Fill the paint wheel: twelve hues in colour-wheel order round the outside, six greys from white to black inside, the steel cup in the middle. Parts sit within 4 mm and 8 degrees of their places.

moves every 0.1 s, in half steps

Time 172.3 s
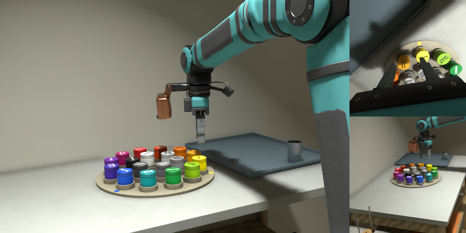C510 R519567534500600500499500400060

R635498516
R635498516
R635498516
R637498516
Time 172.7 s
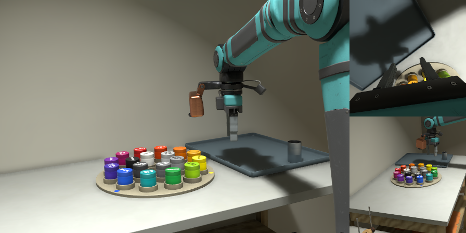C510 R543568537499600500499500400060

R635498516
R635498516
R635500516
R635502516
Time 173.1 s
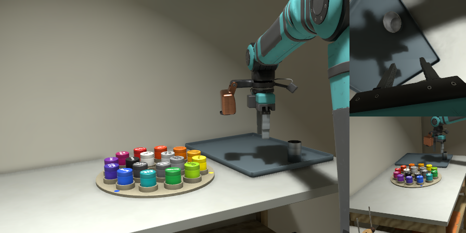C510 R566568541499600500499500400060

R627508514
R617512513
R590514509
R562510506
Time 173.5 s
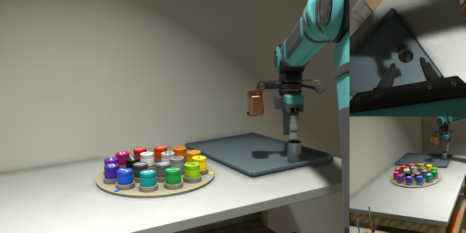C510 R586570543499600500499500400060

R532506502
hold
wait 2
R498496498
hold
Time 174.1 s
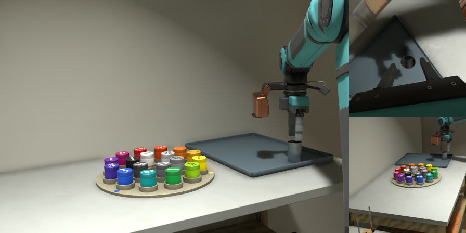C510 R588571543500600500499500400060

R496496498
R494496498
hold
hold
